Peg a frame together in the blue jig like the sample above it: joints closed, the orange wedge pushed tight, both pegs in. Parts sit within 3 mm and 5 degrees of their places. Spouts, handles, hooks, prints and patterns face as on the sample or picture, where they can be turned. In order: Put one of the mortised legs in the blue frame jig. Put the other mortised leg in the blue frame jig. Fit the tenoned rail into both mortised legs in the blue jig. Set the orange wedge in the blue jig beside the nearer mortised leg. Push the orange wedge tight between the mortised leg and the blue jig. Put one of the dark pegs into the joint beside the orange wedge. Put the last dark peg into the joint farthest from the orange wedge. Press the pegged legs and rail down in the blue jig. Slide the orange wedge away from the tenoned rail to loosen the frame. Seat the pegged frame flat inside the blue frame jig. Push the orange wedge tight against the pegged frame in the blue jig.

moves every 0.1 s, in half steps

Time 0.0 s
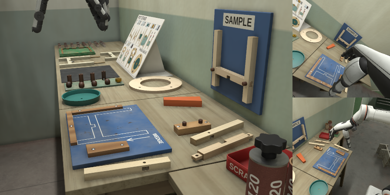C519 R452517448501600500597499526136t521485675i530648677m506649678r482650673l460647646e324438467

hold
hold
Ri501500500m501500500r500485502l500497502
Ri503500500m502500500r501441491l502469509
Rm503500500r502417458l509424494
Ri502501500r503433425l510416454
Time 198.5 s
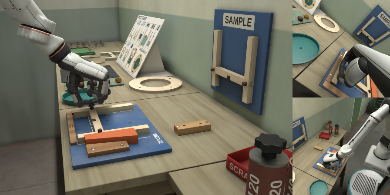C519 R457584472500600502593499537000t524556652i527572653m509564589r486561580l469559572e402446387

R497514493
R497502493
R499490494
R499484496
R498480498i502489494
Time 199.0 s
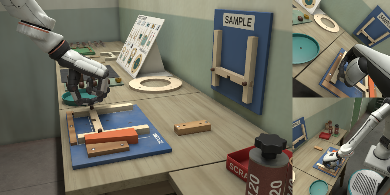C519 R456582472500600500593500537000t524557654i527572656m509564589r486561580l469559572e401445385

R500486498
hold
hold
hold
R507496473t502512494i502490494
R514496446500502502500t501501498i500501498m500500503r500499502l501498503
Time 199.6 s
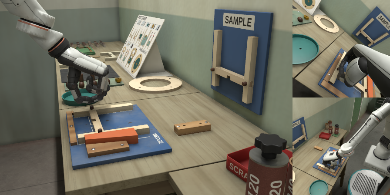C519 R457580470500600500593500537000t524557654i527572656m509564589r486561580l469559572e401444383

R517502428499504506500t500486501i498517500m500498509r500497509l501498505
R515510428496506511500t499479501i497521501m500498509r500495509l501497510
R512516435495506513500t499480502i497522502r500498510l501498508
R510516447496506511500t499490500i498512501m499500508r500500506l501499505
R506510469t500497500i499505500r500500503l501500503
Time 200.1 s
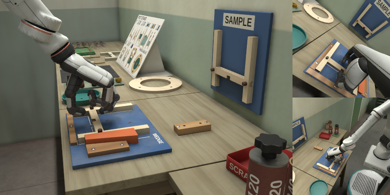C519 R461583452491600498594509532023t523535655i524598657m509562601r486557592l470555583e402442375

Rm500500505r500500501
Ri500499500l500500501
hold
Rt500501500
hold
hold
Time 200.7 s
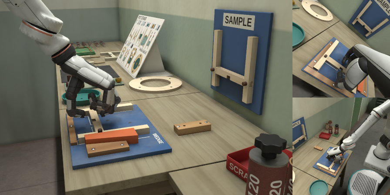C519 R461584451491600497594510532023t523536655i524598657m509562605r486557593l470555585e402442375

hold
R498514498500500502500
R496528497
R494524497
R491506494
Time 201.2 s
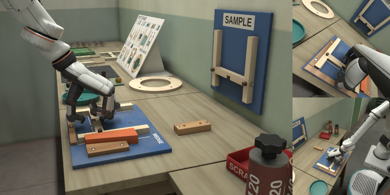C519 R460588451490599497594511532023t523536655i524598657m509562606r486557593l470555585e404443378

R489498494
R489498494
Ri500498499
hold
R496500497i500496499
Ri501495499
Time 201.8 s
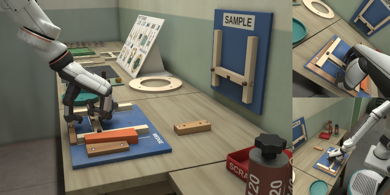C519 R458588450490599497594511532024t523536655i523600657m509562606r486557593l470555585e403442377

hold
Ri501495499
hold
Ri500495499
hold
hold
Ri501495498
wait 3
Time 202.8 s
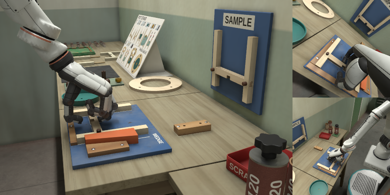C519 R458588450490599497594511532023t523536655i524598656m509562606r486557593l470555585e403443377

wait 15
Ri500495499
hold
hold
hold
hold
hold
hold
hold
hold
Ri500496499
hold
hold
hold
hold
hold
R494498497
R491500496
R491500496
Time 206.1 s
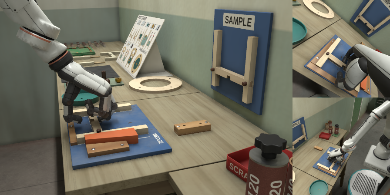C519 R458588450490599497594511532023t523536655i523598657m509562606r486557593l470555585e403442377

R491500496i501495498
R491500496i501494498
R491500494
Ri501492498
hold
Ri501490497
hold
Ri501489497
hold
Ri502488497
hold
Ri502488497
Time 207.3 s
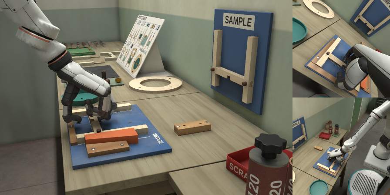C519 R458588450490599497594511532024t523536655i523600657m509562606r486557593l470555585e402442377

Ri502487497
Ri502487496
R491500496
Ri502486496
hold
Ri502486495
Ri502485495
hold
hold
Ri502484495
hold
Ri503484494
hold
Ri503484494
Ri503483494
hold
hold
Ri502483493
Ri503483493
hold
Ri503482493
hold
hold
hold
Ri503482492
hold
hold
Ri503481492
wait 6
Ri503481492
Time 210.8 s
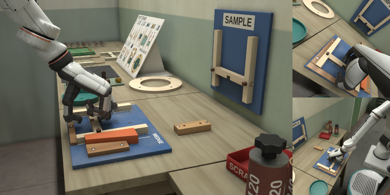C519 R458588450490599497594511532023t523536655i524598656m509562606r486557593l470555585e402442377

hold
hold
Ri503480492
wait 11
R498496498
R510490500
R515470495i503482492
R518448489500500500500
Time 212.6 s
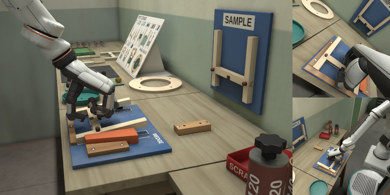C519 R460587451489599497594511532019t523536655i525590654m509562606r486557593l470555585e403442376

R539438479497502504500i501492496
R559442476497502508500i499505502
R565454477497502508500i497515507
R552466481499502506500i497515506
R529480487499502504500i498510504
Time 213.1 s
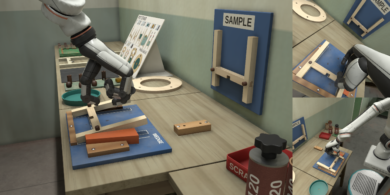C519 R472573445484599495594516530019t523536655i525590654m509562606r486557593l470555585e403440369

hold
R500498498
Ri500501500
hold
Rt501497505i500506507m499499505
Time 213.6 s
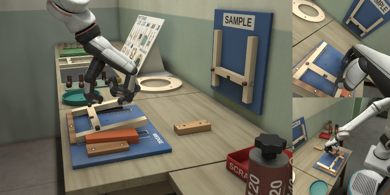C519 R475571445483598495594518530023t523536655i524597657m509562606r486557593l470555585e403440369

Rt501484517i501522519m498502529
Rt501465521i502539520m498531558
Rt499459514i505541509m500577561
Rt498469503i507524500m501572537
Ri508509499m502542510
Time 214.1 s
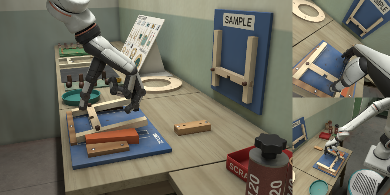C519 R475571445483598495594518530125t523491677i529646677m508629678r486557593l470555585e403440369

Rt498493498m501521500
Rt499497499
Rt499502501i500498501m500501500
R506500491500500502500t500510501i500491501m500490499
R516502479497500504500t500515501i500486501m500489500
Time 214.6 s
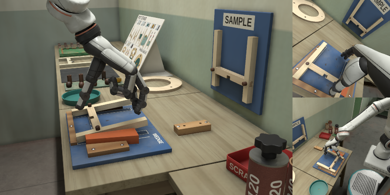C519 R475572444483598495594518530134t521488676i534644678m509642678r486557593l470555585e403441369

R524502470497500506500i500489500m500489500
R524502468499502508500i500490499m500488500
R529504465499502508500i500489500m500488500
R534506458496500509500t500502498i500489500m500488500
R538508450496502511500t500508500i500488500m498488500
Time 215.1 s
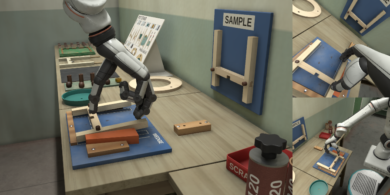C519 R481572437477597493592524530103t522501677i534626678m513624678r486557593l470555585e407441369

R542512439494504511500t500512500i500489500m494488500
R538518436490508508500t500512500i499488500m491488500
R532526437489510506500t500511500i497489500m489489500
R501498496500500500500t500502500i497507500m488505500 B500500500
R497498495m486509499
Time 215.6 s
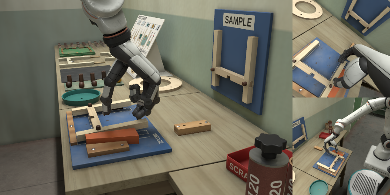C519 R486572436470595497588529538072t522517677i536609678m517612679r486557593l470555585e411442369

Rm489509499
Ri499502500m490506499
hold
R507502485m490505500
R507502485m490505501
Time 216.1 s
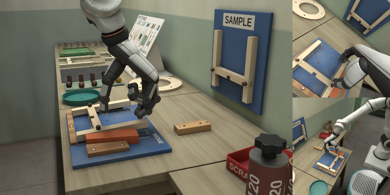C519 R485572437470595496587529539081t522515677i534618678m513617677r486557593l470555585e410442369

R505502487m489505501
R505502487m488505501
R505502487m488505501
R505502487m488505500
R505502487
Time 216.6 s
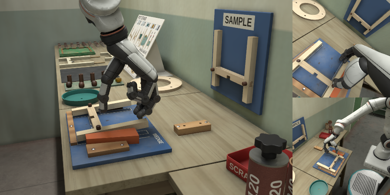C519 R484572438470595496588529539082t522515677i534618678m509618678r486557593l470555585e410442369

R505502487
R505502487
R505502487m492505501
R499502494m493505501
R493500503
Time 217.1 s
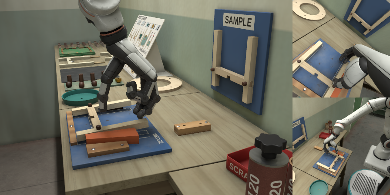C519 R484572438470595496588529538082t522515677i534618678m506618678r486557593l470555585e410442370

R480502510494508499500
R463502513494508497500
R443504514492506497500m500501500
R428502517492506497500m506497500
R423502518492506499500m507496500
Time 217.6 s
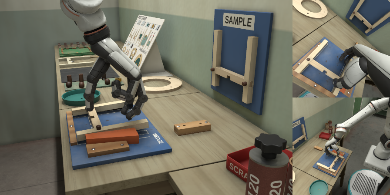C519 R474572442472596493590529533084t522515677i534618678m500623678r486557593l470555585e405441370

R422504516494506499500m506496500
R430504514494504499500m504498500
R443502512496504499500
R462502507
R483500503500500502500
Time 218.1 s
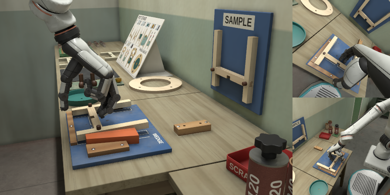C519 R456574447474596489592528527082t522515677i534618678m509619678r486557593l470555585e400440370

hold
hold
R501500496m500499500
R502498490t500506500i500494500m500493500
R503498482t500512500i500489500m500488500
